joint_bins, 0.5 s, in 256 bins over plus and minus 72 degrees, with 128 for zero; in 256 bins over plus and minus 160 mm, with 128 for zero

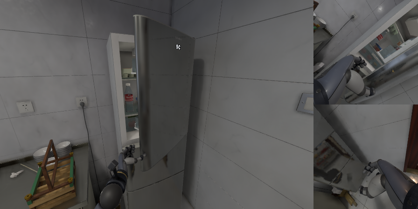R joints -24 9 0 128 25 -49 61, 426 -154 136, 37 77 -52, 82 -54 -21, 40, tips 15 20 124, 24 75 125, 6 74 125, -10 40 66, -22 39 59. L joints 8 8 -2 117 -13 -36 109, 620 232 347, 86 -51 0, -51 -86 0, 76, tips 15 -1 124, 21 -92 125, 4 -92 125, -13 -92 121, -27 -91 109. Torso joints 798. Base. Head 13 17. Camera 142 22 755, 93 22 -30, 23 -97 0

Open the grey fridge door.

128 128 128 128 128 128 128 107 128 128 128 128 128 128 128 128 128 128 128 128 128 128 128 124 133 97 140 92 112 161 198 128 128 128 128 128 128 128 128 128 128 128 128 128 128 128 128 128 128 128 128 128
